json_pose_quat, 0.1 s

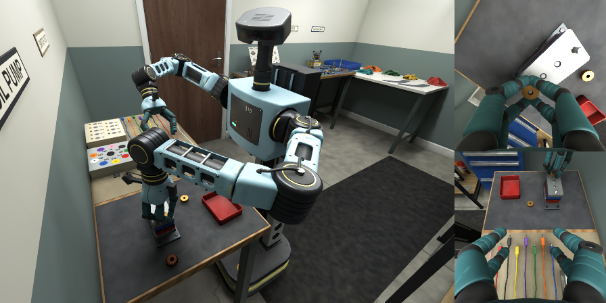R 412 -116 174, -1 66 -75, 100 1 0, 71, tips 19 -44 130, 19 43 131, -19 43 131, -19 -44 131. L 507 177 82, 0 0 -100, -71 -71 0, 0, tips 19 3 130, 19 -7 131, -19 -5 130, -19 6 130. Base. Camera 570 584 546, -45 -71 -54, -86 51 5
{"right": {"position": [0.412, -0.116, 0.174], "rotation": [0.249, -0.659, -0.666, -0.247], "gripper": 0.071, "thumb": [0.019, -0.044, 0.130], "index": [0.019, 0.043, 0.131], "middle": [-0.019, 0.043, 0.131], "ring": [-0.019, -0.044, 0.131]}, "left": {"position": [0.507, 0.177, 0.082], "rotation": [0.002, -0.924, 0.383, 0.000], "gripper": 0.000, "thumb": [0.019, 0.003, 0.130], "index": [0.019, -0.007, 0.131], "middle": [-0.019, -0.005, 0.130], "ring": [-0.019, 0.006, 0.130]}, "base": [0.000, 0.000, 0.000]}

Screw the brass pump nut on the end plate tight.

{"right": {"position": [0.412, -0.116, 0.175], "gripper": 0.070}, "left": {"position": [0.507, 0.177, 0.083], "rotation": [0.002, -0.737, 0.676, 0.000], "thumb": [0.018, -0.012, 0.122], "index": [0.019, 0.018, 0.116], "middle": [-0.019, 0.015, 0.117], "ring": [-0.019, -0.016, 0.117]}}
